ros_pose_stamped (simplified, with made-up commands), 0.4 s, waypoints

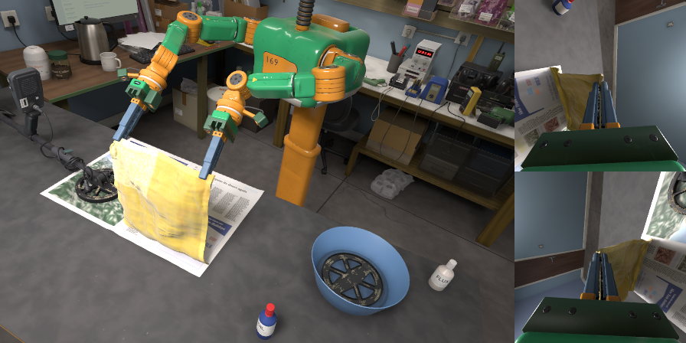R 619 -59 268, 76 27 -60, -57 -18 -80, 2. L 544 166 262, 72 35 -59, 57 17 80, 2. Camera 898 605 721, -61 -50 -61, -70 71 11
right_pose: {position: {x: 0.6193, y: -0.0588, z: 0.2682}, orientation: {x: -0.724, y: 0.523, z: -0.253, w: 0.372}}
right_gripper: {position: 0.0024}
left_pose: {position: {x: 0.5441, y: 0.1665, z: 0.2616}, orientation: {x: 0.508, y: 0.734, z: 0.393, w: 0.221}}
left_gripper: {position: 0.0025}

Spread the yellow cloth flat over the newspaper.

right_pose: {position: {x: 0.5533, y: -0.0815, z: 0.2175}, orientation: {x: -0.736, y: 0.533, z: -0.233, w: 0.346}}
right_gripper: {position: 0.0000}
left_pose: {position: {x: 0.4777, y: 0.1445, z: 0.2113}, orientation: {x: 0.520, y: 0.745, z: 0.367, w: 0.201}}
left_gripper: {position: 0.0000}
